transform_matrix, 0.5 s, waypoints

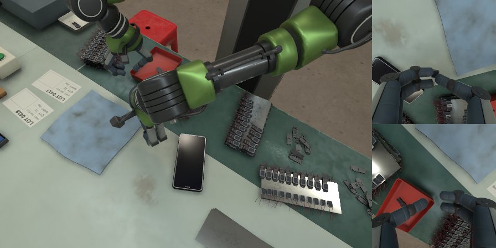R 262 -247 62, 0 0 -100, 74 -68 -1, 21, tips 0 -20 130, 12 18 130, -12 18 130. L 386 -76 54, 0 0 -100, -39 -92 0, 2, tips 0 10 129, 12 -9 131, -12 -7 130. Camera 637 151 621, -49 -25 -84, -56 82 9
right matrix: 0.677 0.736 -0.004 0.262 0.736 -0.677 0.004 -0.247 0.001 -0.006 -1.000 0.062; gripper: 0.021; thumb: 0.000 -0.020 0.130; index: 0.012 0.018 0.130; middle: -0.012 0.018 0.130
left matrix: 0.921 -0.389 0.000 0.386 -0.389 -0.921 -0.004 -0.076 0.002 0.003 -1.000 0.054; gripper: 0.002; thumb: 0.000 0.010 0.129; index: 0.012 -0.009 0.131; middle: -0.012 -0.007 0.130

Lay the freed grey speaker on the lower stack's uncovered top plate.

right matrix: 0.929 0.369 -0.003 0.357 0.369 -0.929 -0.001 -0.304 -0.003 0.000 -1.000 0.092; index: 0.012 0.018 0.131
left matrix: 0.934 -0.357 -0.001 0.352 -0.357 -0.934 -0.003 -0.079 0.000 0.003 -1.000 0.057; gripper: 0.000; thumb: 0.000 0.008 0.128; index: 0.012 -0.006 0.130; middle: -0.012 -0.008 0.129
